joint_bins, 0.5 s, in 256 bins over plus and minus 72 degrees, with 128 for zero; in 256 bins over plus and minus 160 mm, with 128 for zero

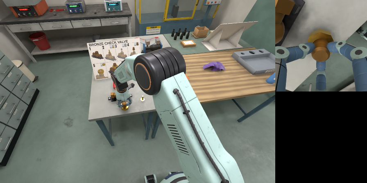R joints -25 46 85 -4 43 -163, 502 246 855, -1 0 -100, -98 -19 1, 25, tips 0 -21 145, 17 10 145, -18 10 145. Torso joints 288. Camera 48 202 1534, 63 -7 -77, -11 -99 0

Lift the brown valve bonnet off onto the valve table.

128 130 127 127 127 129 18 128 128 128 128 128 128 128 128 128 128
